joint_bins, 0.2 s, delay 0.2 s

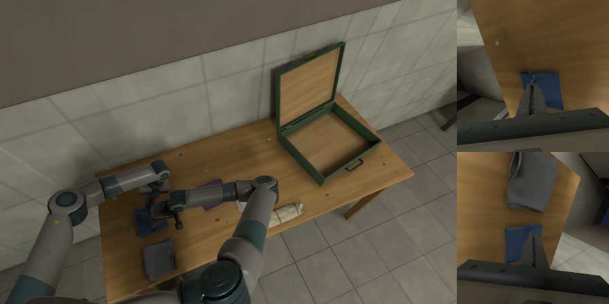R joints 51 41 -82 120 58 -51 76, 475 -23 74, 11 60 -79, -4 80 60, 4. L joints 80 -8 -113 64 88 -96 -105, 573 -12 72, -10 50 -86, -3 -87 -50, 6. Torso joints 806. Base. Camera 37 -265 1168, 51 -17 -84, -36 -93 -4

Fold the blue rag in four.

124 130 126 121 136 139 114 7 120 119 124 110 124 127 121 10 128 128 128 128
